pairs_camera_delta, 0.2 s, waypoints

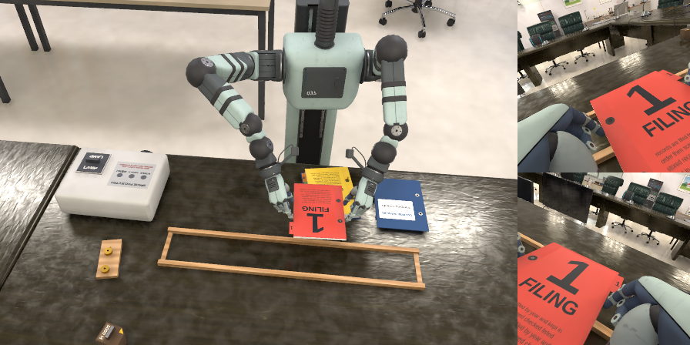R 101 104 1410, 51 63 59, -8 72 -69, 35, tips 8 7 104, 10 74 104, 5 37 61, -8 34 54. L 255 111 1403, -52 59 62, 3 -71 70, 35, tips 7 -7 104, 10 -74 105, 5 -37 61, -8 -34 55. Base. Camera 1170, 0 -71 -71

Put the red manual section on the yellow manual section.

R: position x=+9 y=-9 z=+0 rotation rx=-0.5 ry=-0.4 rz=-1.3 grip=-3 thumb thumb_x=+5 thumb_y=+1 thumb_z=+0 index index_x=+3 index_y=-4 index_z=+1 middle middle_x=+0 middle_y=+0 middle_z=+0 ring ring_x=+0 ring_y=+0 ring_z=+1 | L: position x=-8 y=-9 z=+2 rotation rx=-0.3 ry=+0.1 rz=+1.4 grip=-2 thumb thumb_x=+6 thumb_y=+0 thumb_z=+1 index index_x=+2 index_y=+3 index_z=+1 middle middle_x=+0 middle_y=+0 middle_z=+1 ring ring_x=+0 ring_y=+0 ring_z=+0 | base forward=-47 left=+0 turn_left=+2.2
